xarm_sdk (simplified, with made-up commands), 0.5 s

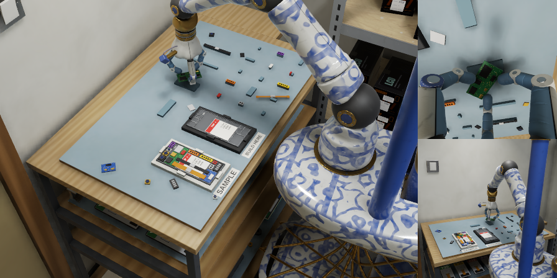R 579 -139 45, 1 0 -100, 64 -77 1, 42, tips 0 -31 132, 24 14 132, -24 15 131. Base. Camera -15 966 1120, 29 -61 -74, -91 -40 -3
arm.set_servo_cartesian([578.6, -139.2, 45.3, 179.5, -0.5, 39.5])
arm.set_gripper_position(250)
arm.move_thumb(0.0, -30.7, 132.4)
arm.move_index(24.2, 14.1, 131.9)
arm.move_middle(-23.8, 14.6, 131.2)
base.move(0.0, 0.0, 0.0)

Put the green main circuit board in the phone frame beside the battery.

arm.set_servo_cartesian([527.1, -80.4, 44.4, 180.6, -1.2, -14.5])
arm.set_gripper_position(232)
arm.move_thumb(0.0, -29.0, 131.8)
arm.move_index(23.6, 13.3, 131.1)
arm.move_middle(-23.5, 14.1, 131.2)
base.move(0.0, 0.1, 0.0)
